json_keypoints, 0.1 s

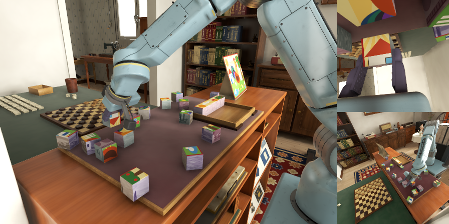R 621 219 83, 60 0 -80, 0 100 1, 39. Base. Camera 125 559 309, 58 -74 -34, -78 -62 0
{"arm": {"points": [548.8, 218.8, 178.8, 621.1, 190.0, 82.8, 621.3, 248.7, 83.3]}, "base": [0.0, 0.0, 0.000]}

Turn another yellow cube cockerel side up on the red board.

{"arm": {"points": [547.0, 205.6, 207.4, 603.9, 174.1, 103.6, 610.9, 222.5, 104.3]}}
